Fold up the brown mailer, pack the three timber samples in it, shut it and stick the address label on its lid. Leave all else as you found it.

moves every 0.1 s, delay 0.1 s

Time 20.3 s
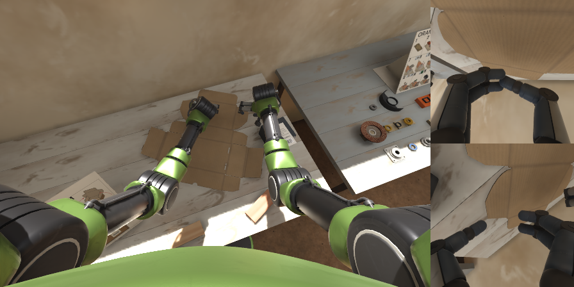C564 R537707391461586534410457508048t500467630i512532631m488532631e551646287 L494708399539576552409521537000t500504628i512496630m488496630e458647283

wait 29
R497513503 L497513502
R495526506500499500500 L494525505500499500500
R494531508 L492530506
R495525506500498500500 L494524506
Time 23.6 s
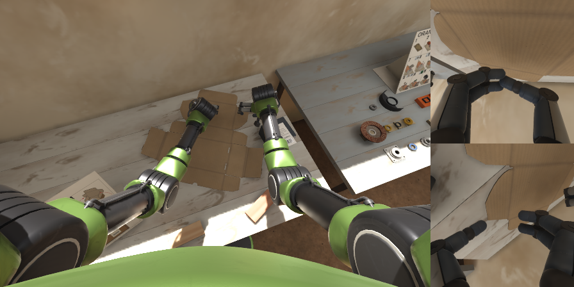C564 R536712392461586534410457507048t500467630i512532631m488532631e550644290 L493712400538576552409521536000t500504628i512496630m488496630e459646286

R497513504 L496514502500499500500
hold
R499500499
hold
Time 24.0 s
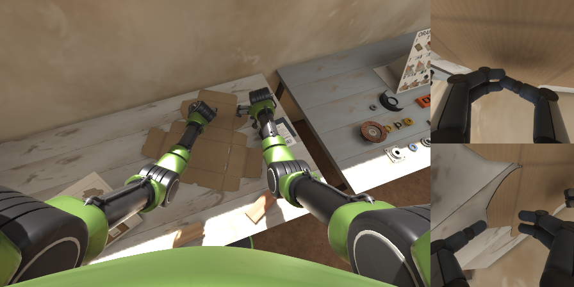C564 R536717393461586533410456506048t500467630i512532631m488532631e550643291 L492717401538576553409521535000t500504628i512496630m488496630e459645287

hold
L500500500
hold
hold
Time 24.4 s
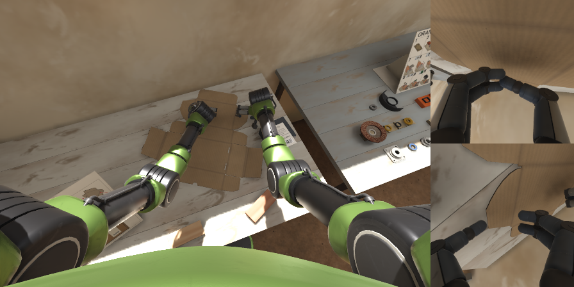C564 R535718393461586533410457506048t500467630i512532631m488532631e550643292 L492718401538576553409521535000t500504628i512496630m488496630e459645288

hold
hold
hold
hold
hold
hold
R500499499
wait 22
R498507500 L500509499
